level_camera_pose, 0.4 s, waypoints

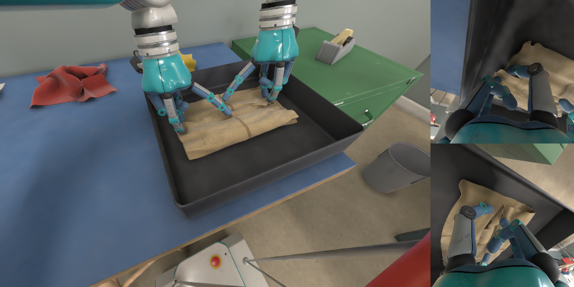R 121 221 306, 11 96 -24, 8 -25 -96, 18, tips 0 -29 124, -17 0 79, 0 2 120, -98 0 107. L -70 235 236, 11 97 -23, -8 24 97, 18, tips 0 20 120, -17 0 79, 0 -11 124, -97 0 107. Base. Head -26 52. Camera 253, 0 78 62, 100 0 0
R530555327511596476508475404018t500500500i500500500m500500500r500500500 L482559309511597477492524597018t500500500i500500500m500500500r500500500 B500500500 E500500

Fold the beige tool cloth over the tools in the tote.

R529553330511597477509476403014t500502499m500499499 L481556312510597478491523597024t500507503r499500499
